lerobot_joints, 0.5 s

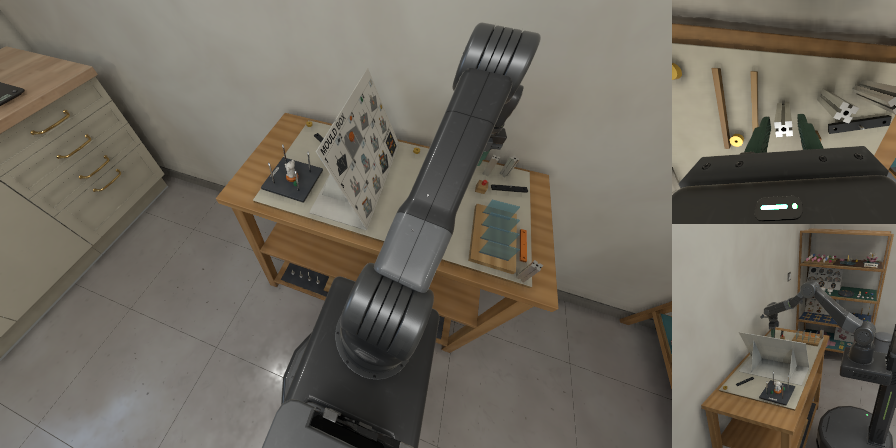R joints 7 66 50 0 64 -17, 722 -150 75, 0 0 -100, 17 -99 0, 38. Torso joints 498. Base. Camera -99 25 729, 53 20 -82, 35 -94 0
{"j1.pos": 7.2, "j2.pos": 65.6, "j3.pos": 50.1, "j4.pos": -0.2, "j5.pos": 64.2, "j6.pos": -17.0, "grip.pos": 35, "t1.pos": 498.3, "forward.pos": 0.0, "left.pos": 0.0, "turn_left.pos": 0.0}

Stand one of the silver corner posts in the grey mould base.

{"j1.pos": 7.3, "j2.pos": 65.9, "j3.pos": 50.1, "j4.pos": -0.1, "j5.pos": 64.0, "j6.pos": -17.0, "grip.pos": 0, "t1.pos": 498.3, "forward.pos": 0.0, "left.pos": 0.0, "turn_left.pos": 0.0}
